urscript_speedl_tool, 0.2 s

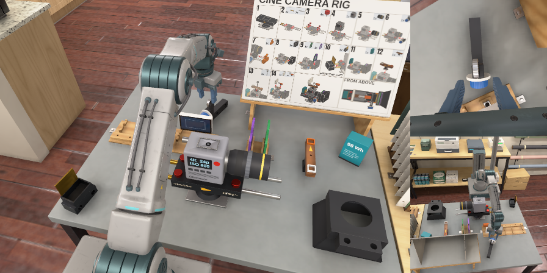R -5 672 880, 8 99 11, 82 0 -58, 45. Base. Camera 795, -2 71 71, 100 2 0

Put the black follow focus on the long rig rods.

speedl(in_tool([-0.004, -0.005, 0.013, -0.02, 0.02, 0.05]), a=5)
rq_move(150)
set_base([0.000, 0.000, 0.00])
